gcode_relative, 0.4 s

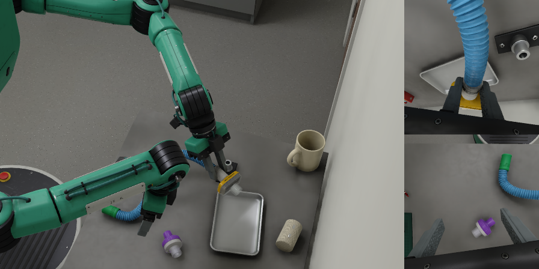R 648 -235 174, -25 -5 -97, -20 98 0, 89. L 765 -7 105, 40 -23 -89, 49 87 0, 27. Camera 967 -1053 1455, -15 64 -75, 96 28 4

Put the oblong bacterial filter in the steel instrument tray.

T1 G91 G1 X-0.1 Y-0.5 Z-0.1
T2 G91 G1 X39.5 Y-48.2 Z-45.7 A-1.3 B-2.9 C-1.8 S0.2
